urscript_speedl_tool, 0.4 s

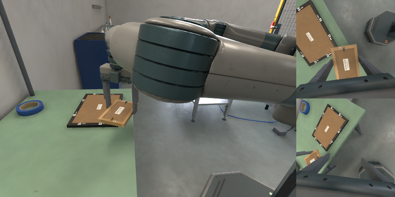R 43 295 734, -31 93 -20, 75 37 55, 128. L -93 336 530, 0 100 -1, 96 0 -27, 99. Camera 460, 2 48 88, 100 -3 0

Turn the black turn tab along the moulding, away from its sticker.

speedl(in_tool([-0.018, -0.039, 0.105, 0.29, 0.07, 0.20]), a=5) # right
rq_move(0) # right
speedl(in_tool([0.186, 0.019, 0.000, -0.01, 0.00, 0.23]), a=5) # left
rq_move(86) # left
